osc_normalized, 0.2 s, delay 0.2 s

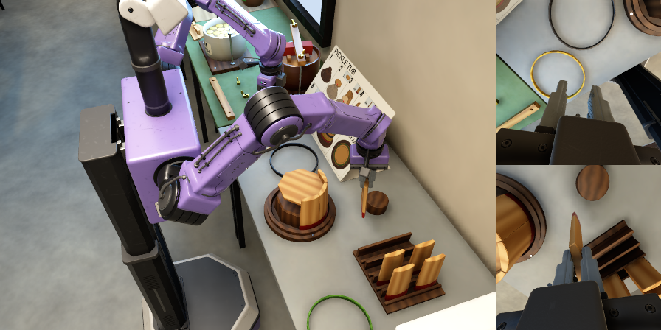R 561 -184 205, 9 -4 -100, 92 -38 10, 12. L 392 177 251, 0 0 -100, -67 -74 0, 30. Base. Camera 101 -835 1084, 13 67 -73, 97 -24 -5

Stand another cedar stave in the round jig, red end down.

[-0.123, 0.212, -0.017, 0.007, 0.005, 0.412, 1.00, 0.000, 0.000, 0.000, 0.000, 0.000, 0.000, 0.36, 0.000, 0.000, 0.000]
